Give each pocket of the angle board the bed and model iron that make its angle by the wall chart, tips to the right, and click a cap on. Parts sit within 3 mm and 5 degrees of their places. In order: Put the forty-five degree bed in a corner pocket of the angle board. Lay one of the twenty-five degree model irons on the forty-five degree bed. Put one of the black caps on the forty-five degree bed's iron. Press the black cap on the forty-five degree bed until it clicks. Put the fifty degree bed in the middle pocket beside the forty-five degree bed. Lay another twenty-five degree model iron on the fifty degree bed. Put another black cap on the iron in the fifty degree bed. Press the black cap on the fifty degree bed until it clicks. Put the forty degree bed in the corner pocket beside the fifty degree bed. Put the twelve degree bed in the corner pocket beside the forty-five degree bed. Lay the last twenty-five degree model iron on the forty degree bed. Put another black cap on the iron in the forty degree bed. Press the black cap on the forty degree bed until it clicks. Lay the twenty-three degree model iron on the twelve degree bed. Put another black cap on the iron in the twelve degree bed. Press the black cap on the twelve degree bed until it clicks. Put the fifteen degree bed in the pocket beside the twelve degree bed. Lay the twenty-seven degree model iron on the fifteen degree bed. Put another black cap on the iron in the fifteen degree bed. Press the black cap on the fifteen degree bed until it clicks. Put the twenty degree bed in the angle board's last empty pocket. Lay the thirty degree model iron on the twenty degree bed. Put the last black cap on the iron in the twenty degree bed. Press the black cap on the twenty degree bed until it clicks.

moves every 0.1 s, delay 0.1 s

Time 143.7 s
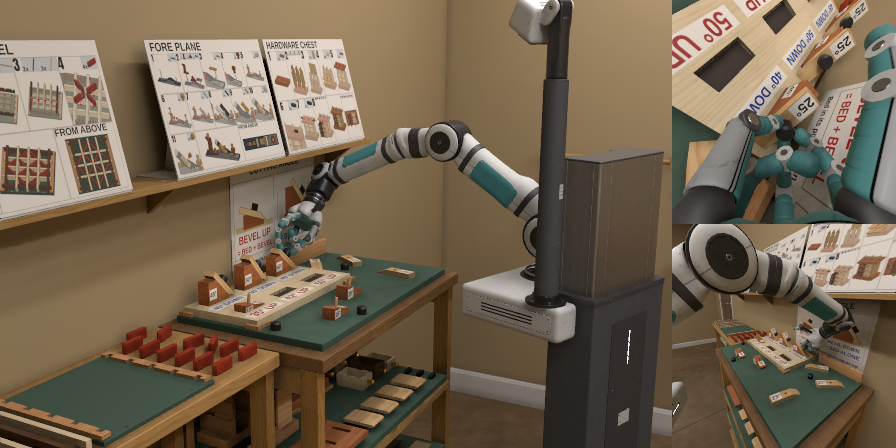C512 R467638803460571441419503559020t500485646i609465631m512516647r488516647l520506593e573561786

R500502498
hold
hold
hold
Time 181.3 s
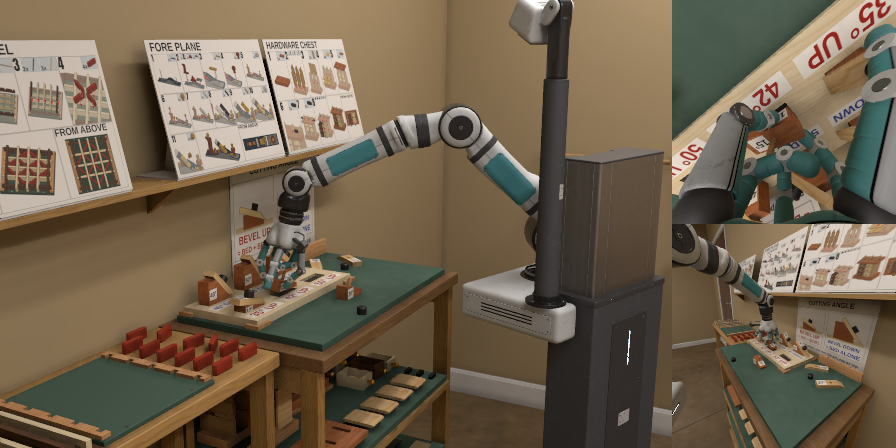C512 R465643745480598497414484548033t500478646i609465631m515521647r485521647l520506593e574547747

R501499500
hold
hold
hold
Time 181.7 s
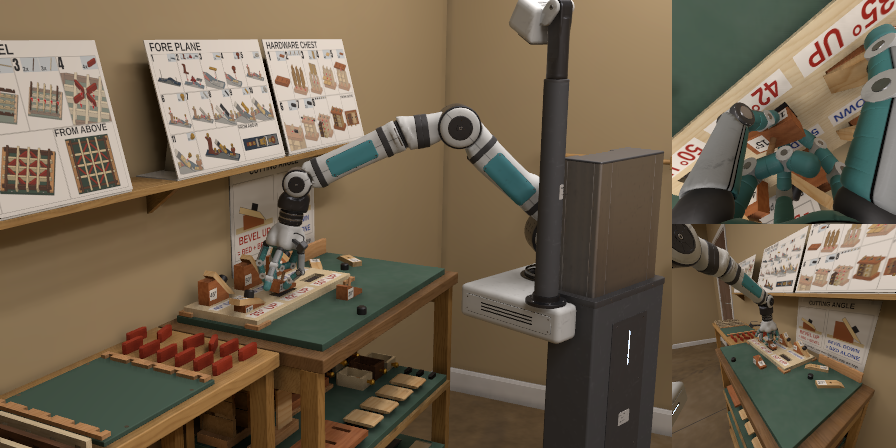C512 R464643746480598498414483548033t500478646i609465631m515521647r485521647l520506593e574547747

R502501499500500501500
R502503499
R501503500
R501502500
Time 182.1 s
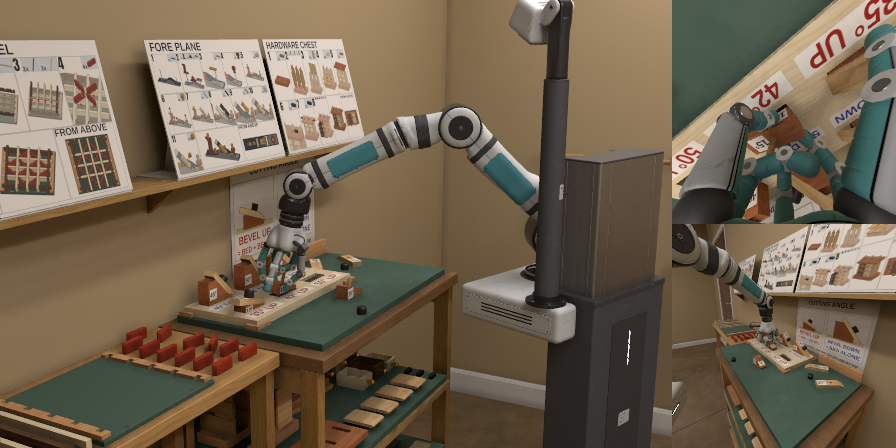C512 R465644745479598498414483548033t500478646i609465631m515521647r485521647l520506593e574547747

R503500501
R504500501
R503500501
R502502500
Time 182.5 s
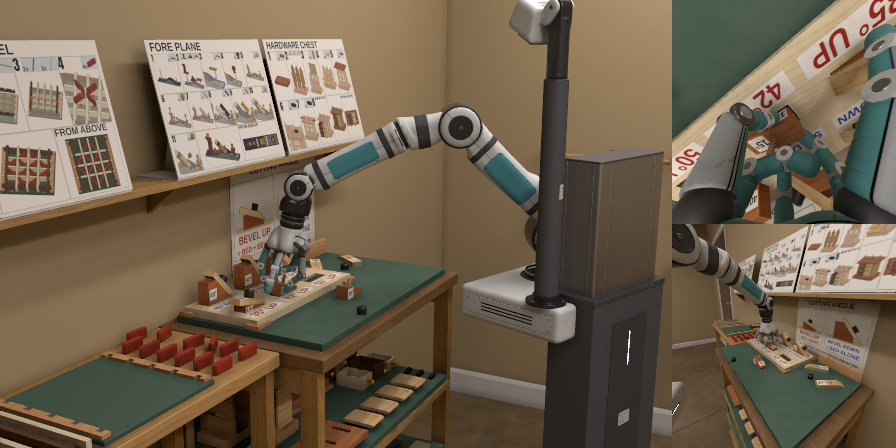C512 R465645746479598498414483548033t500478646i609465631m515521647r486521647l520506593e574547747

R501503500499500498500
R499503500499500495500
R498503500500500493500
R498503500500500493500
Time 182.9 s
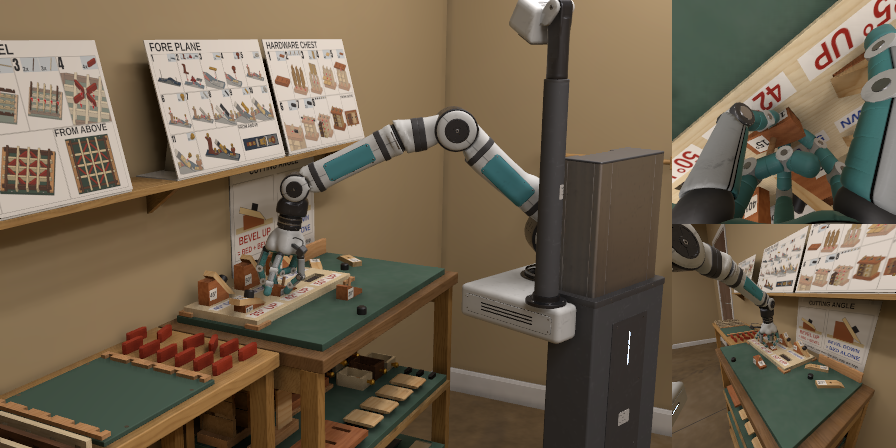C512 R465647746484599497413487548033t500478646i609465631m515521647r485521647l520506593e572549747

Rt500500501m500499499r500499499
Rt500500502m499498499r500498499
R501501500500500500500m499497498r501497499
Rt500501502m499495498r501495498
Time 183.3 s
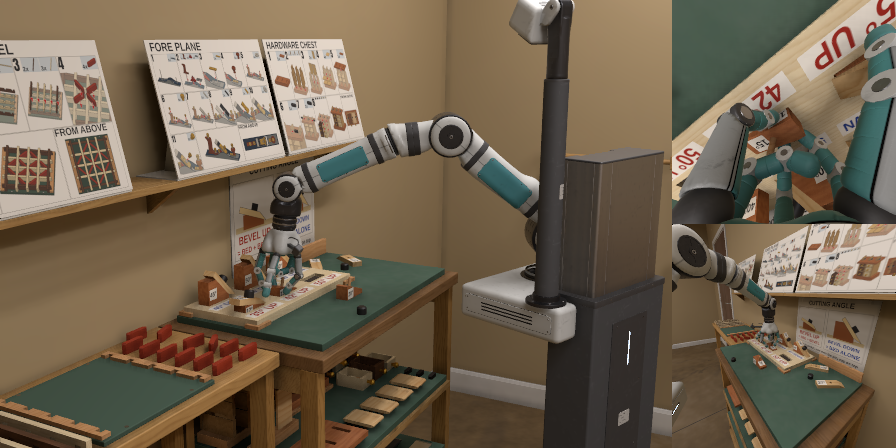C512 R464647746489599497413492548034t500477647i609465631m515522647r485522647l520506593e568553747

Rm499493497r502493498
Rt500490501m502499499r498499499
Rt500491497m504502498r496503499
Rt500491497m505505499r495505499
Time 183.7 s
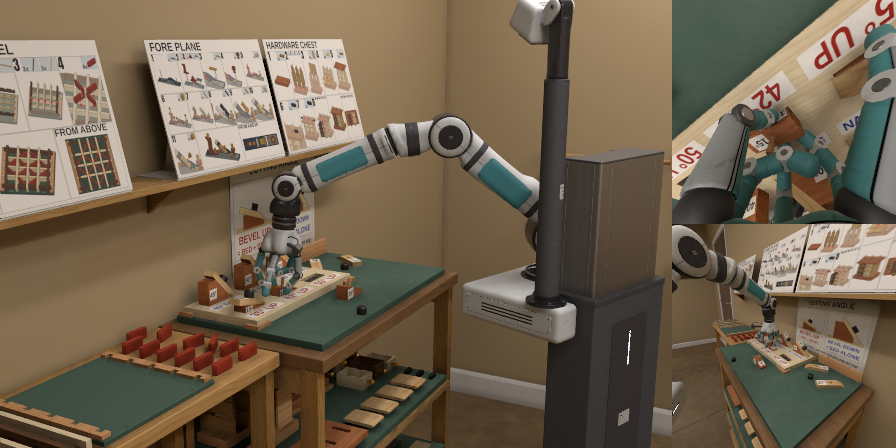C512 R464647746490599497412492548035t500475647i609465631m515521646r485521647l520506593e568553747

Rt500491496m505507500r495506499
Rt500487499m501504501r499504501
R502499499t500484502m499501501r501501501
Rt500487505m498499501r502499501
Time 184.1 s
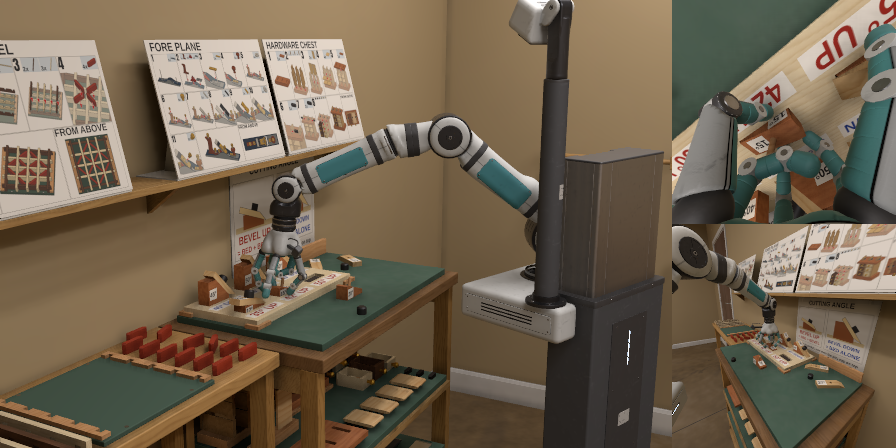C512 R464648746489599497413492548051t500464643i609465631m519526646r481526646l520506593e568553747

Rt500498506r502498501
hold
Rt500501503m499499500
hold
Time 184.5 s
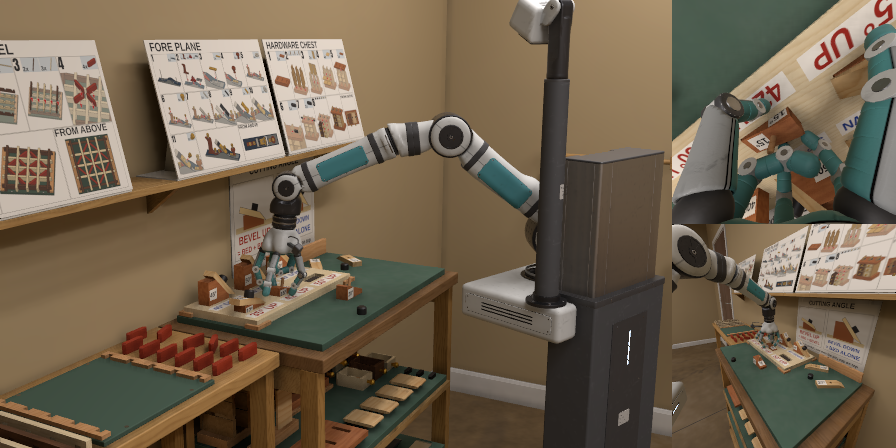C512 R464646746490599497412492548051t500461648i609465631m518525647r482525647l520506593e568553747

hold
R501498501
R502492501
R504486502500499501500
R509482504500498501500r500500499
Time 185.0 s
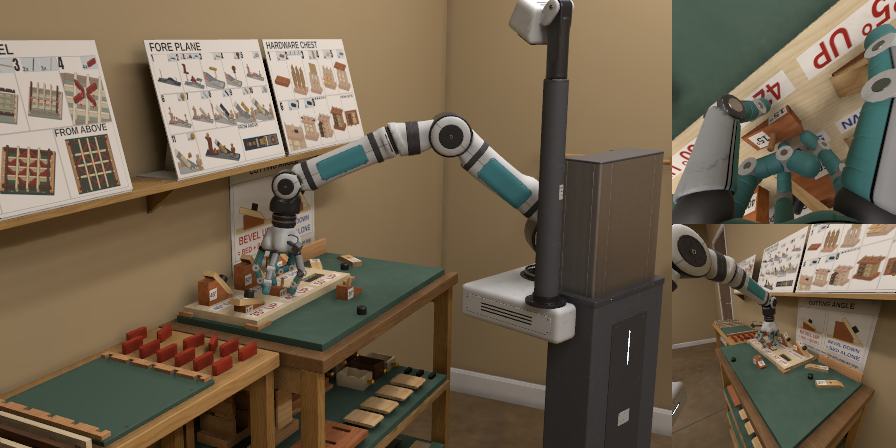C512 R465645746490599497412493548050t500461649i609465631m517525647r483524647l520506593e569552747

R517480509501496501500m501500500
R526480514501493500500r499500499
R535478520502491500500
R540477524502490500500
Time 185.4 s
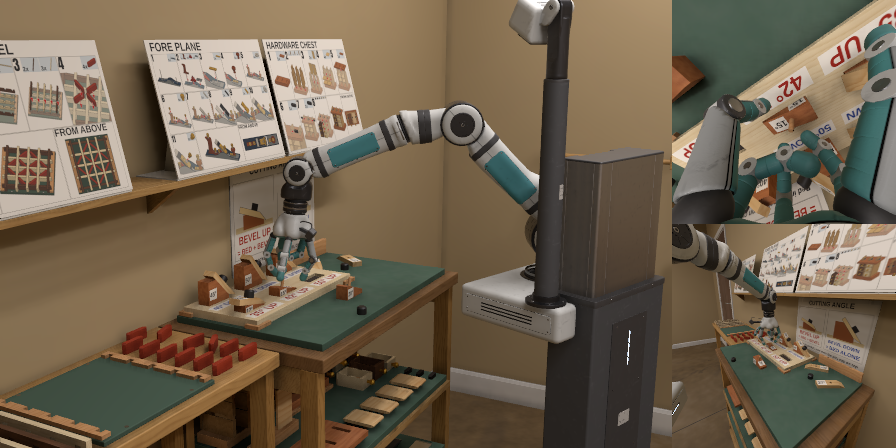C512 R473637751489599497409492540050t500461649i609465631m518525647r483524646l520506593e576546749

R541479528502488499500
R540484532502487499500
R537489537502487499500
R535492540502486499500
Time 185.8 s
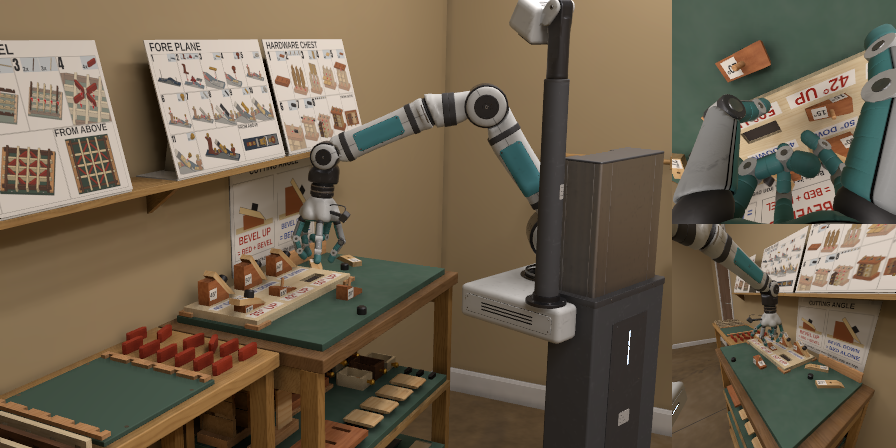C512 R489629763489599498403490523051t500461649i609465631m518525647r482524646l520506593e591536752

R531496543503486499500
R529499546503486499500
R526502547503486499500
R523505548502486499500
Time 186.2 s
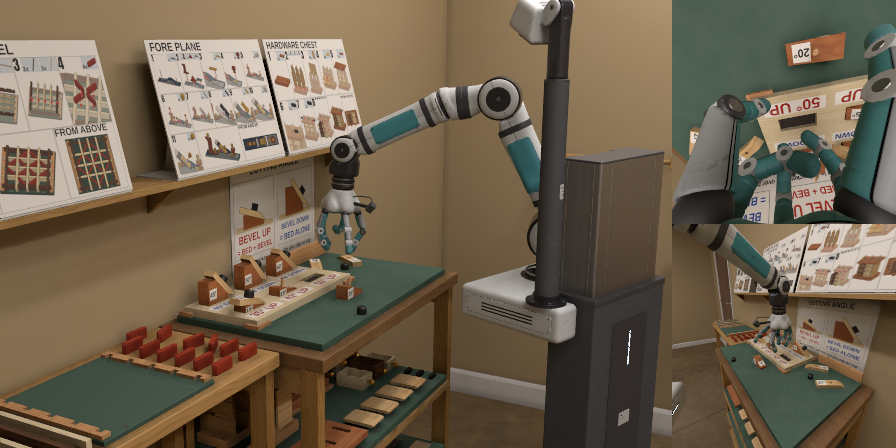C512 R502628782491600499400491502051t500461649i609465631m518525647r482524646l520506593e600532756

R520507549502486499500
R517510550503486499500
R513512549503486499500
R509515549502487499500
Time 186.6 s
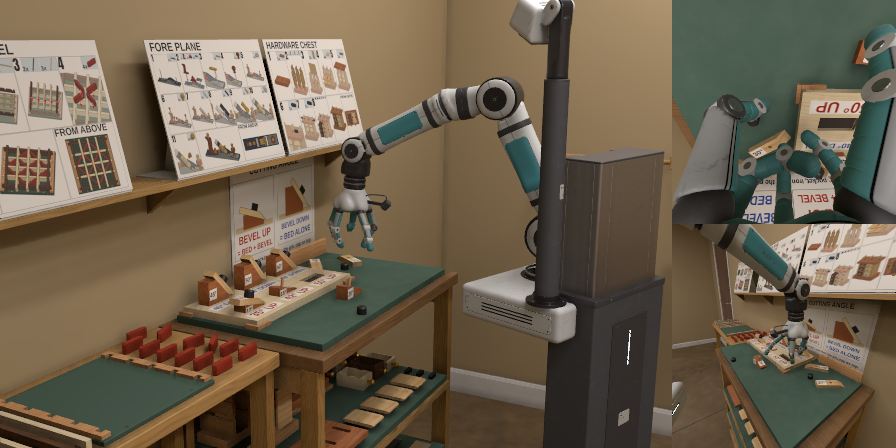C512 R509632804492600500402492481051t500461649i609465631m518525647r482524646l520506593e601532762

R504518549502488499500
R501521548502489500500
R498521544502490500500
R496520540502492500500
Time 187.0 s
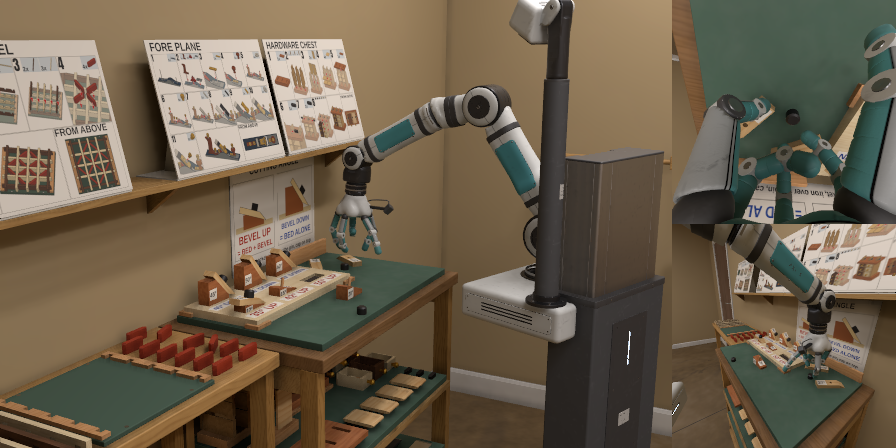C512 R510641824493600500407493464051t500461649i609465631m518525647r482524646l520506593e594538771

R496516532502493499500
R498512524502495500500
R499508516501497500500
R500505510501498500500
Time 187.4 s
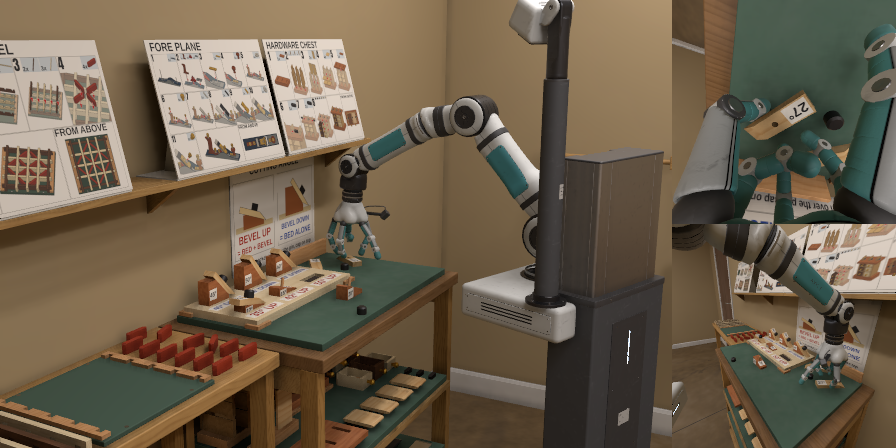C512 R508648837494600502411495455051t500461649i609465631m518525647r482524646l520506593e588544780

R500503505
R501502502
R501500501
hold
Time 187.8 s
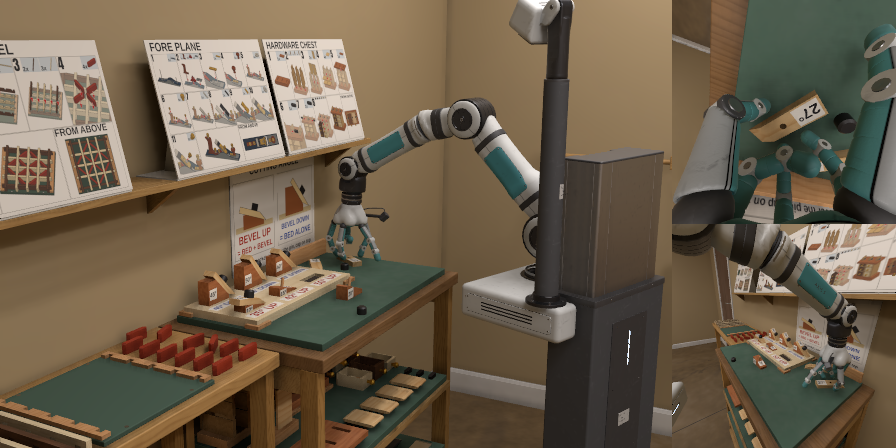C512 R508649839494600502411496454051t500461649i609465631m518525647r482524646l520506593e587546782

R501499500
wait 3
R501499500499500500500
R501500499499501499500
R501503500498501497500
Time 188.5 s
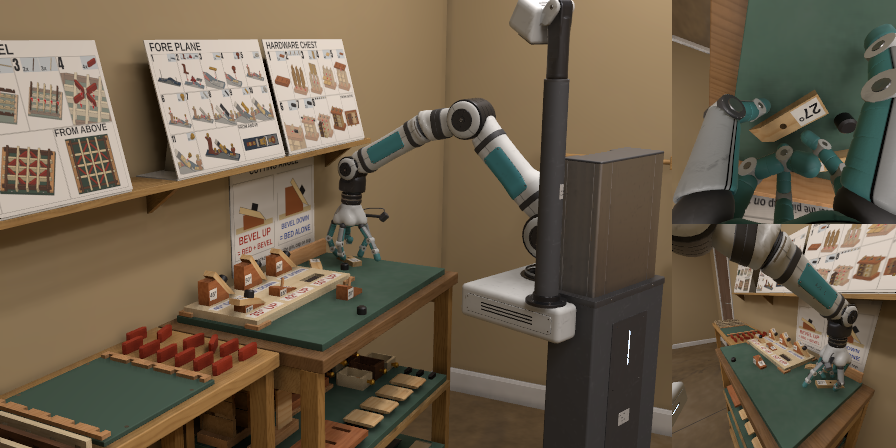C512 R508650839494600501411496454051t500461649i609465631m518525647r482524646l520506593e587546782

R501505500498501497500
R503505501498500497500
R504502501
hold
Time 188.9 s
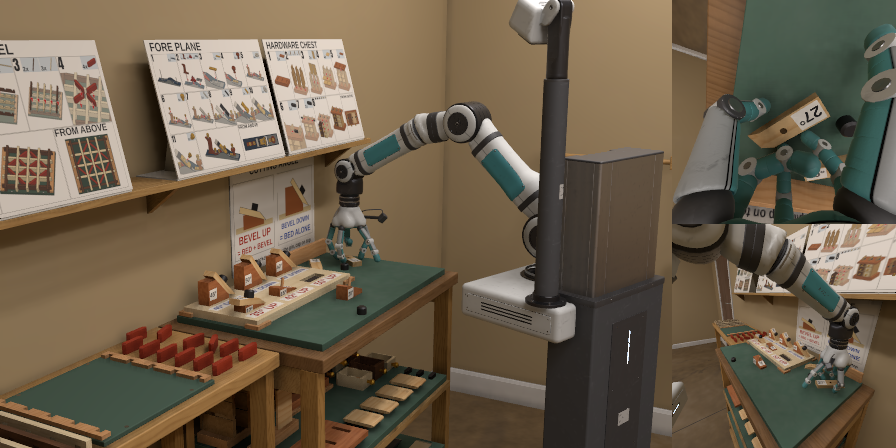C512 R508652839499600499411498455051t500461649i609465631m518525647r482524646l520506593e584549783

R502500500
Rt500499500
hold
Rt500499501
Rt500498502
Rt500510502
Rt500509503
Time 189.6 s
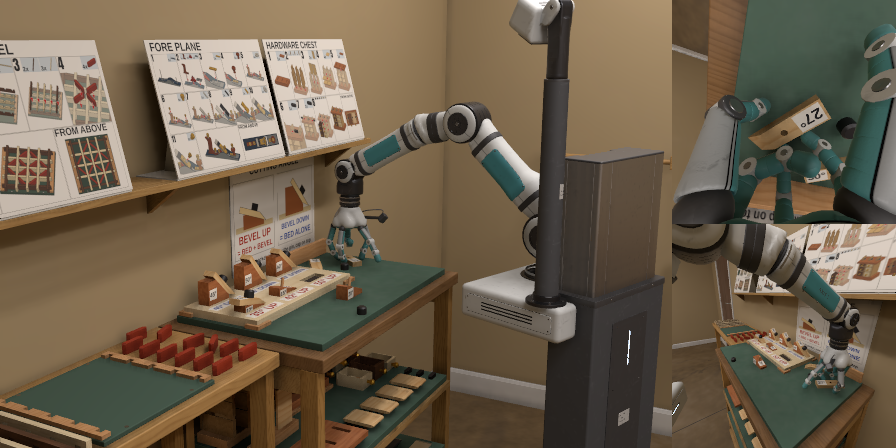C512 R508652839499600499411499455051t500461650i609465631m518525647r482524646l520506593e584549784

Rt500509502
Rt500514499
Rt500514498
hold
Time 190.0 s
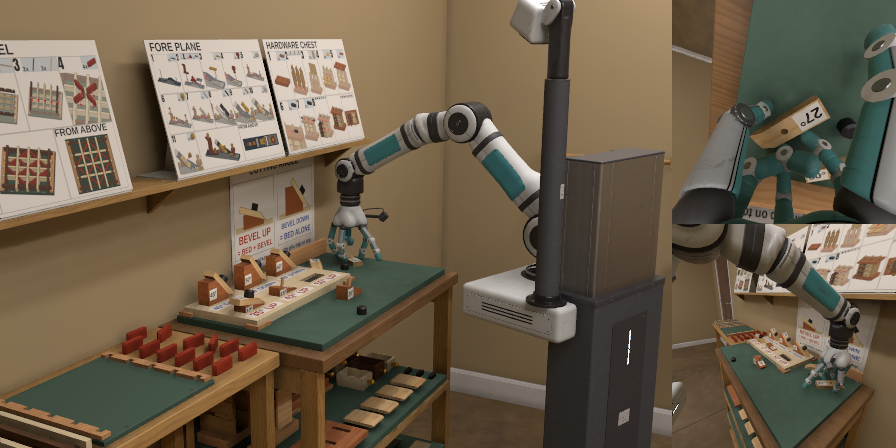C512 R509651840500600500411500455046t500467653i609465631m518525647r482524646l520506593e584549784

hold
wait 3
R500499499500500502500
R501496498501500504500
R502490499502500505500
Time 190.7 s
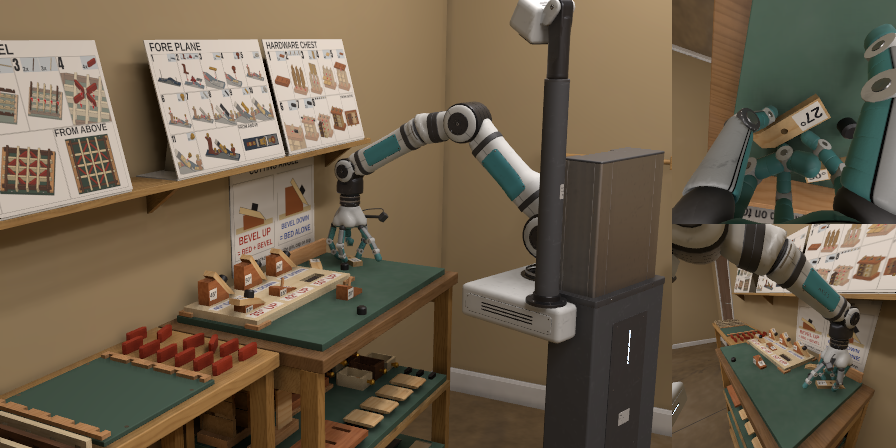C512 R509651840499600500411499455041t500476652i609465631m518525647r482524646l520506593e584549783

R502486500502500505500
R502487500502500504500
R501490500502500504500
R501494499
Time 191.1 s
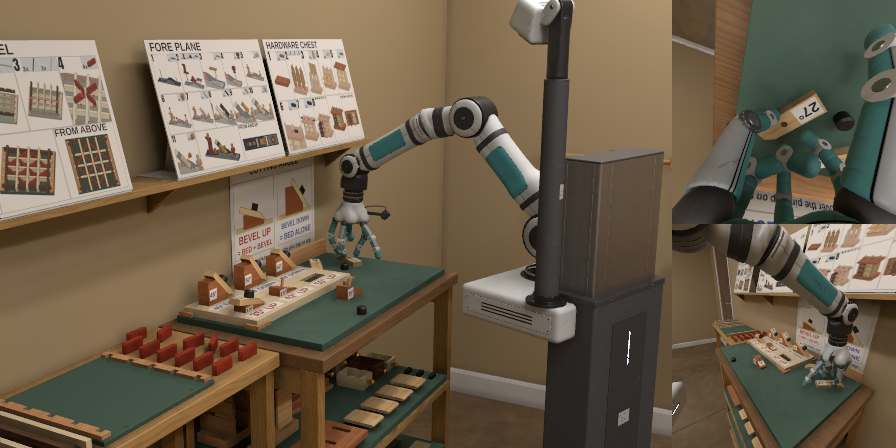C512 R509647840493600503411495455039t500478651i609465631m518525647r482524646l520506593e588545781

R501496500
hold
hold
hold
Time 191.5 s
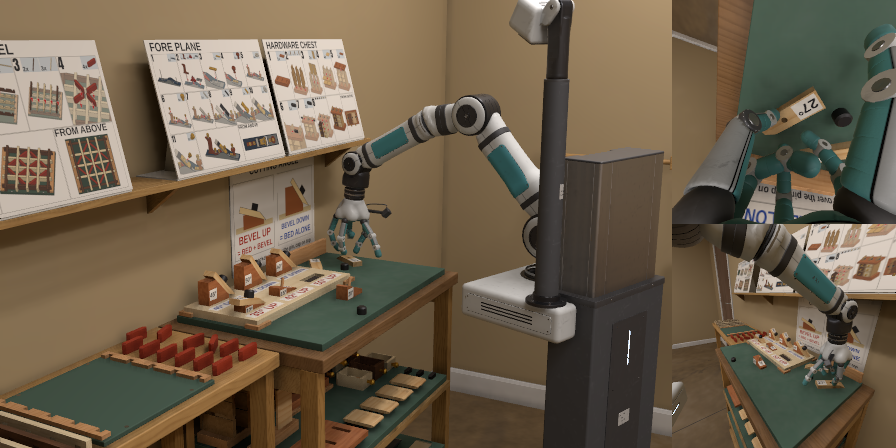C512 R508646840491600503411493454039t500478651i609465631m518525647r482524646l520506593e589544780

Rt500492498
Rt500491498
Rt500491498
Rt500497497
hold
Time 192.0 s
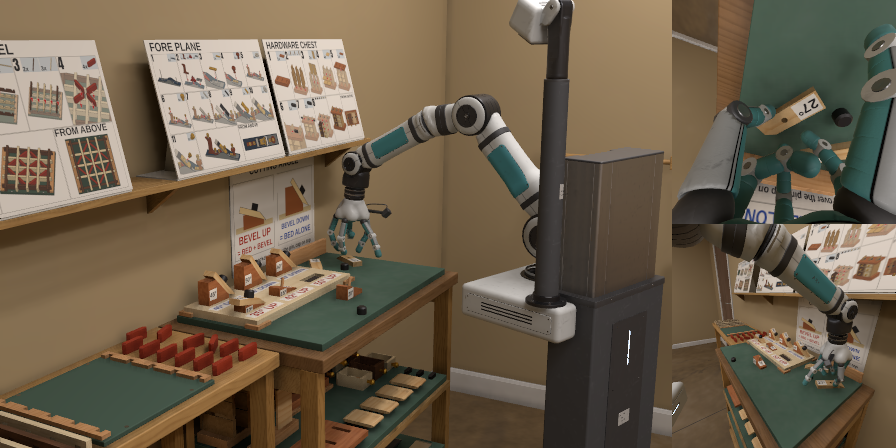C512 R508646840491600503411493454045t500469649i609465631m518525647r482524646l520506593e589544780

hold
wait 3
R502501498
R502503497
R501503497500499499500
